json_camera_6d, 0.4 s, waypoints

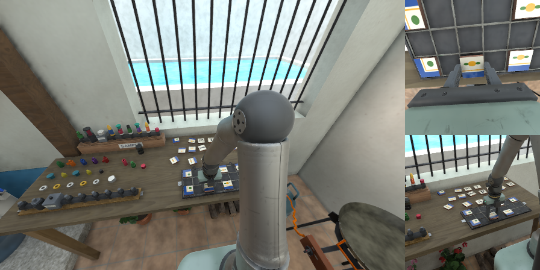R 33 270 724, -1 73 69, 99 -9 12, 49. Camera 704, 0 -78 -63
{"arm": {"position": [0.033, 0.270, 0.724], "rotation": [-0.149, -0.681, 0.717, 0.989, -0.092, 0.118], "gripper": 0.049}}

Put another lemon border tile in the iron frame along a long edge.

{"arm": {"position": [0.033, 0.275, 0.729], "rotation": [-0.141, -0.681, 0.719, 0.990, -0.088, 0.112], "gripper": 0.038}}
